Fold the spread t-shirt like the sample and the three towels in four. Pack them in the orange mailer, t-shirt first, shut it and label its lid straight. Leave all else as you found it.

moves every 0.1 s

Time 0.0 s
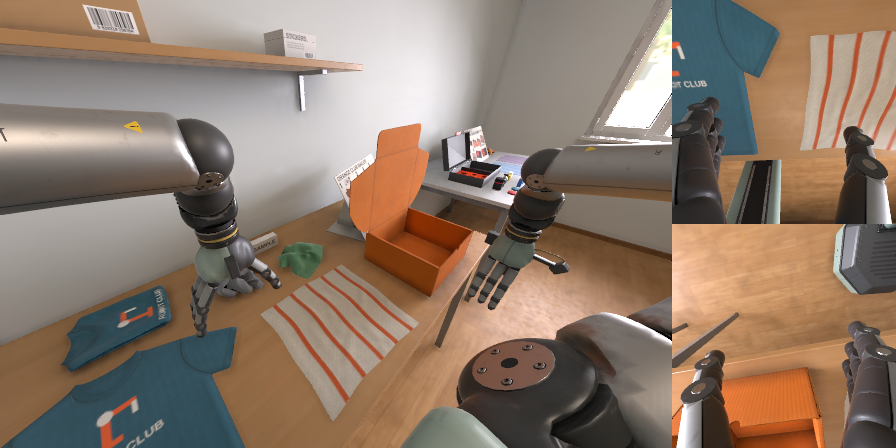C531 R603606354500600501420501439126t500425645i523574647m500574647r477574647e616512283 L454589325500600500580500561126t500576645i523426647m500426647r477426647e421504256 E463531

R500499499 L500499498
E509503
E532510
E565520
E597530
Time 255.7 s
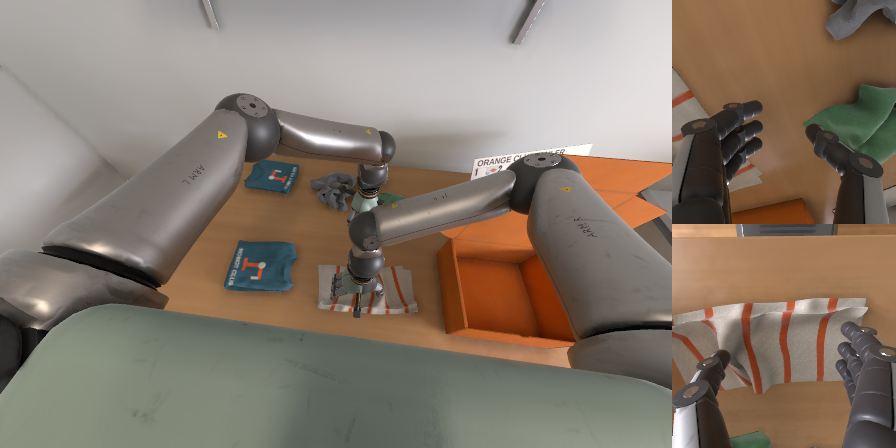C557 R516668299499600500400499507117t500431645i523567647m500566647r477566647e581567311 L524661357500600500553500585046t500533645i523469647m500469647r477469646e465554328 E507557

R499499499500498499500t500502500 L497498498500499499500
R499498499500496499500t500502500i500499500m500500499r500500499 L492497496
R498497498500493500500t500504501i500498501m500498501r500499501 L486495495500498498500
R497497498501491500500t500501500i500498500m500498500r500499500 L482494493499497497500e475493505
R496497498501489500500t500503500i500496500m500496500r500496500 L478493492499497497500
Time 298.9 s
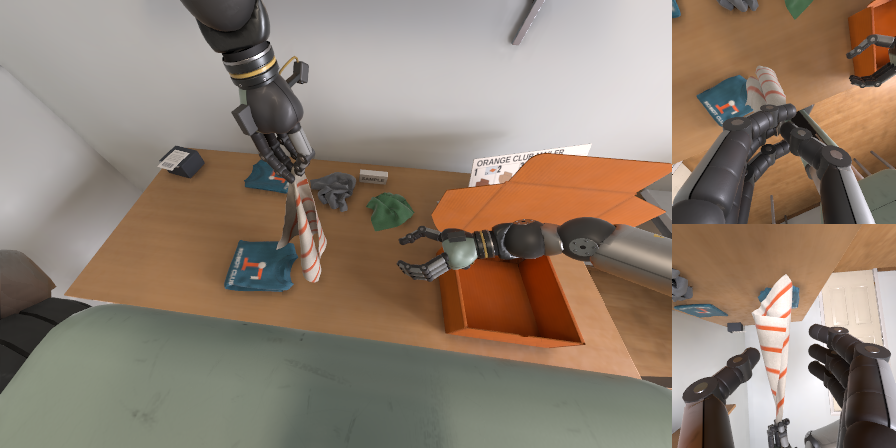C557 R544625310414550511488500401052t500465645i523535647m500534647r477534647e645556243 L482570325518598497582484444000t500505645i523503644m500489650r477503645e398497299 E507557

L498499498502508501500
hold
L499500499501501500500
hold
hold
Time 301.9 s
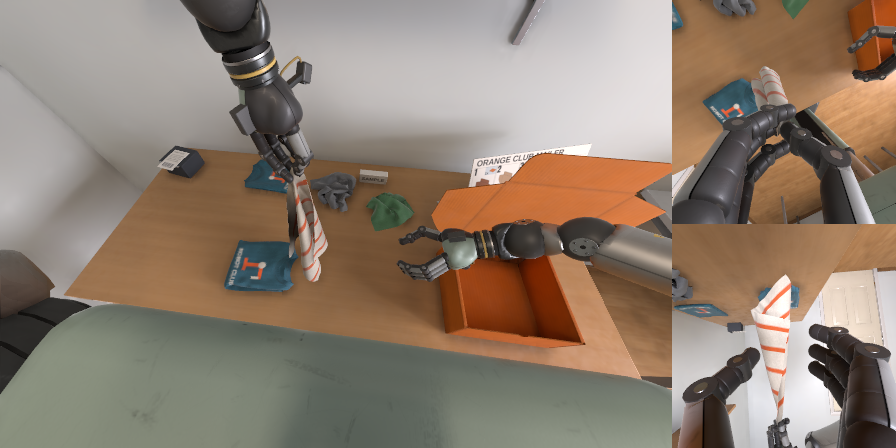C557 R544625310414550511488500401052t500465645i523535647m500534647r477534647e645556243 L482570325517599498579485440000t500505645i523503644m500489650r477503645e399497299 E507557

hold
hold
hold
hold
hold
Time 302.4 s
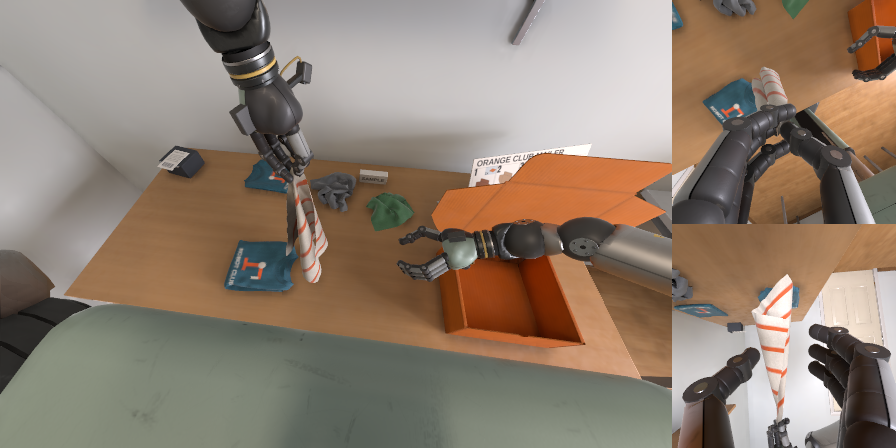C557 R544625310414550511488500401052t500465645i523535647m500534647r477534647e645556243 L482570325517599498579485440000t500505645i523503644m500489650r477503645e399497299 E507557

hold
hold
hold
hold
hold
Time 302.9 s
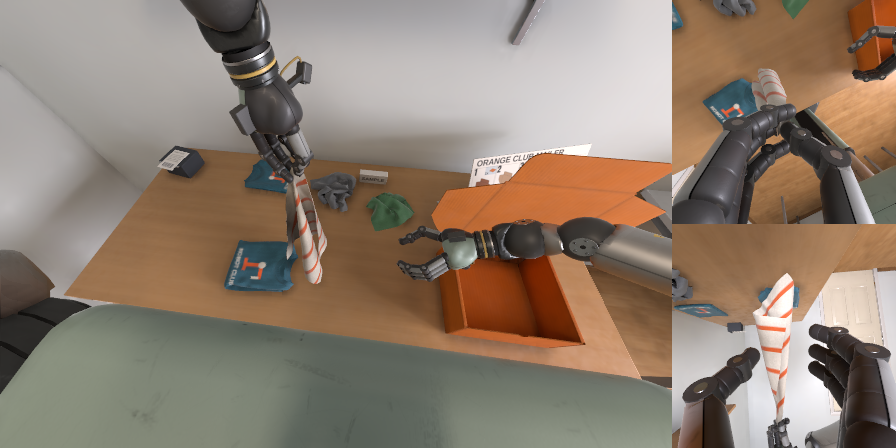C557 R544625310414550511488500401052t500465645i523535647m500534647r477534647e645556243 L482570325517599498579485440000t500505645i523503644m500489650r477503645e399497299 E507557

hold
hold
hold
hold
hold
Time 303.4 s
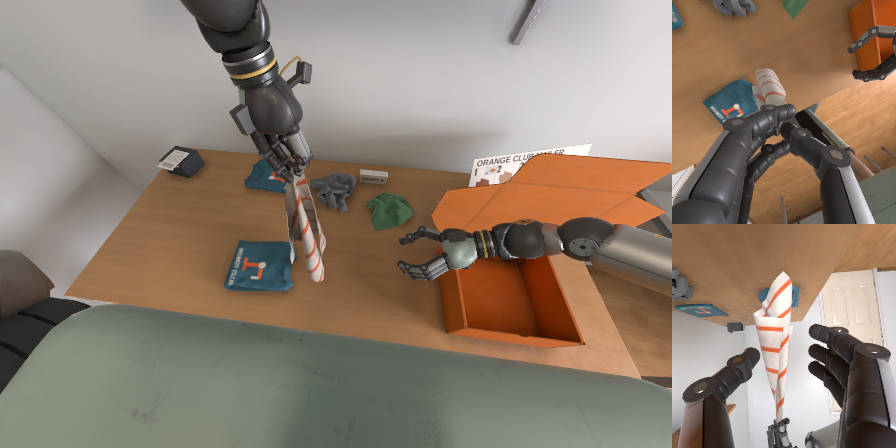C557 R544625310414550511488500401052t500465645i523535647m500534647r477534647e645556243 L482570325517599498579485440000t500505645i523503644m500489650r477503645e399497299 E507557

hold
hold
hold
hold
hold
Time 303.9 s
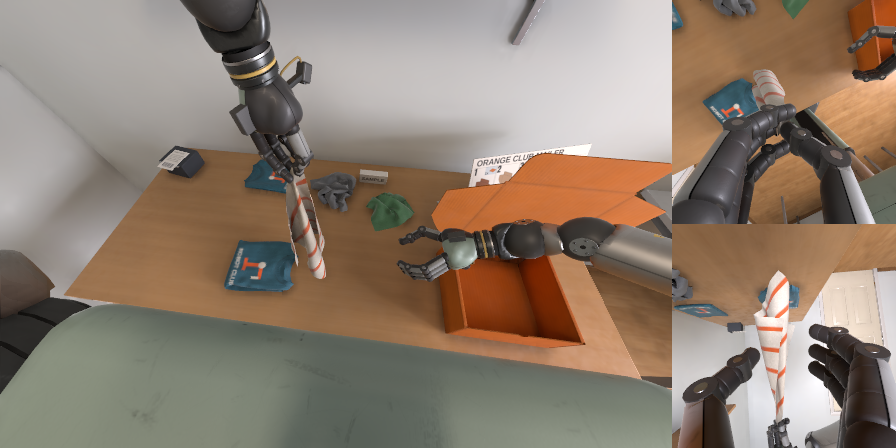C557 R544625310414550511488500401052t500465645i523535647m500534647r477534647e645556243 L482570325517599498579485440000t500505645i523503644m500489650r477503645e399497299 E507557

hold
hold
hold
hold
hold
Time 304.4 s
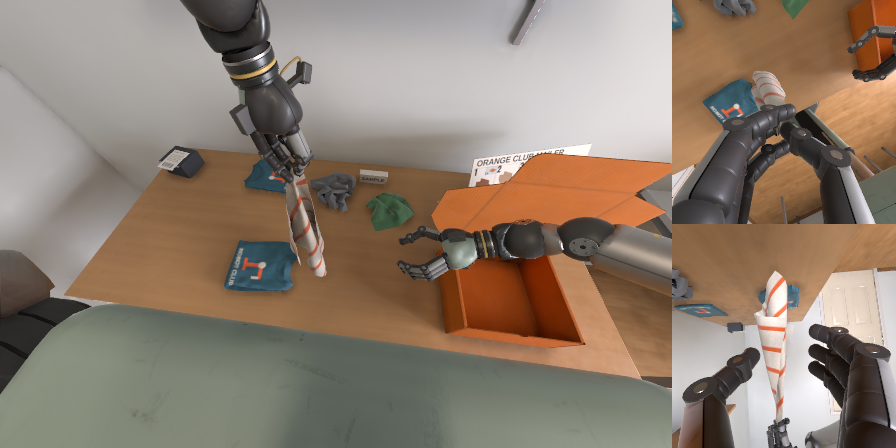C557 R544625310414550511488500401052t500465645i523535647m500534647r477534647e645556243 L482570325517599498579485440000t500505645i523503644m500489650r477503645e399497299 E507557

hold
hold
hold
hold
hold
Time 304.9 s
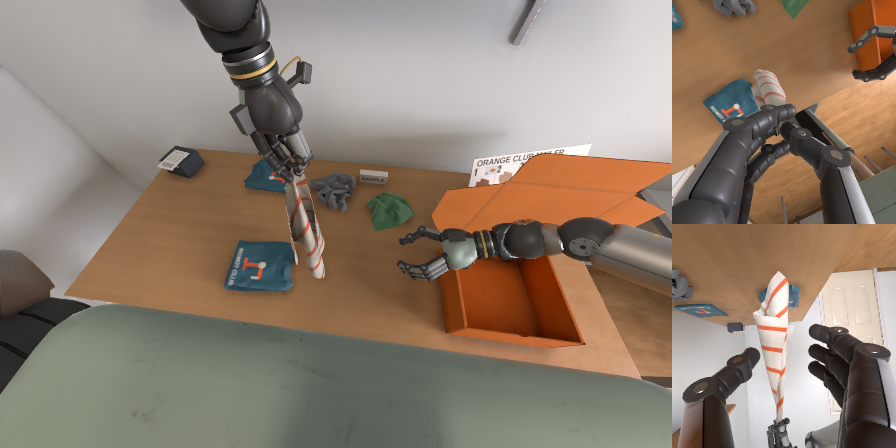C557 R544625310414550511488500401052t500465645i523535647m500534647r477534647e645556243 L482570325517599498579485440000t500505645i523503644m500489650r477503645e399497299 E507557

hold
hold
hold
hold
hold
